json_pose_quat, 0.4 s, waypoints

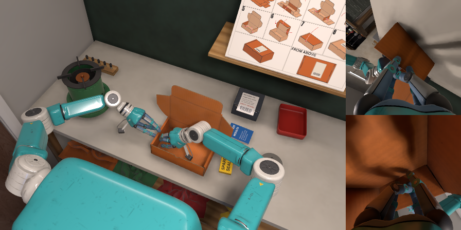R 462 49 886, 1 66 -75, -22 73 65, 0, tips 0 16 111, 17 0 131, 0 17 127, -20 0 131. L 467 102 930, -4 -86 -50, 3 50 -87, 0, tips 0 -21 111, 16 0 131, 0 -25 131, -18 0 131. Base. Camera -138 -227 1945, 56 23 -80, 39 -92 1
{"right": {"position": [0.462, 0.049, 0.886], "rotation": [0.044, -0.099, 0.930, 0.352], "gripper": 0.000, "thumb": [0.000, 0.016, 0.111], "index": [0.017, 0.000, 0.131], "middle": [0.000, 0.017, 0.127], "ring": [-0.020, 0.000, 0.131]}, "left": {"position": [0.467, 0.102, 0.930], "rotation": [0.007, -0.023, -0.866, 0.499], "gripper": 0.000, "thumb": [0.000, -0.021, 0.111], "index": [0.016, 0.000, 0.131], "middle": [0.000, -0.025, 0.131], "ring": [-0.018, 0.000, 0.131]}, "base": [0.000, 0.000, 0.000]}

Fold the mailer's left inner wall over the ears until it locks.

{"right": {"position": [0.461, 0.055, 0.894], "rotation": [0.043, -0.100, 0.930, 0.352], "index": [0.018, 0.000, 0.131], "middle": [0.000, 0.022, 0.129]}, "left": {"position": [0.466, 0.095, 0.925], "rotation": [0.007, -0.022, -0.865, 0.501], "thumb": [0.000, -0.022, 0.110], "index": [0.019, 0.000, 0.131], "middle": [0.000, -0.022, 0.130], "ring": [-0.016, 0.000, 0.130]}}
